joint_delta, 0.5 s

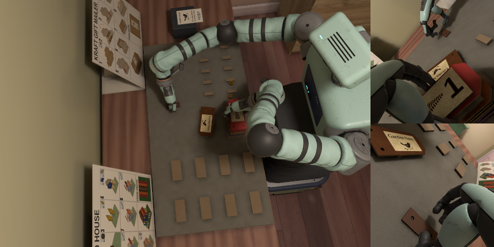R joints 74 36 -47 54 129 -93 -43, 613 -127 29, 0 2 -100, -8 100 2, 20, tips 14 17 91, 14 62 92, 6 36 62. L joints 127 26 -102 129 -143 94 -72, 364 -29 94, 2 0 -100, -100 0 -2, 56, tips 13 -5 104, 18 -73 105, 3 -74 105. Torso joints 194. Base. Camera 561 431 1248, 1 -36 -93, -99 11 -5

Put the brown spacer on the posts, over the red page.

R487489502486485515482501t500500500i500500500m500500500 L491489489497485499512485t500491500i500507500m500503500 B500500500
